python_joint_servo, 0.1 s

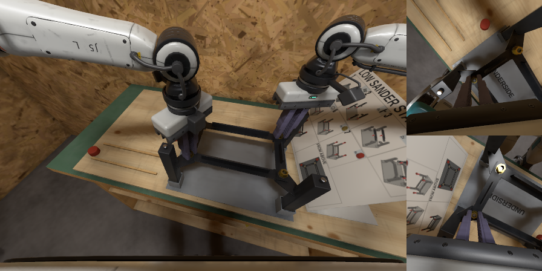R joints 107 51 -103 105 -80 88 -132, 450 -243 154, 0 0 -100, -8 100 0, 16. L joints 112 20 -105 108 -72 77 131, 381 39 153, 0 0 -100, 74 -67 0, 16. Torso joints 355. Base. Head 0 50. Camera 147 0 504, 64 0 -77, 0 -100 0
right.servo_j([1.866, 0.890, -1.795, 1.834, -1.390, 1.531, -2.306])
right.gripper.move(0.016)
left.servo_j([1.963, 0.347, -1.839, 1.888, -1.255, 1.343, 2.295])
left.gripper.move(0.016)
torso.move(0.355)
base.move(0.000, 0.000, 0.000)
head.move(0.001, 0.873)

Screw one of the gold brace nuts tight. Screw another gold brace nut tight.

right.servo_j([1.884, 0.890, -1.824, 1.834, -1.383, 1.514, -1.919])
right.gripper.move(0.010)
left.servo_j([1.927, 0.354, -1.803, 1.887, -1.282, 1.375, 1.930])
left.gripper.move(0.010)
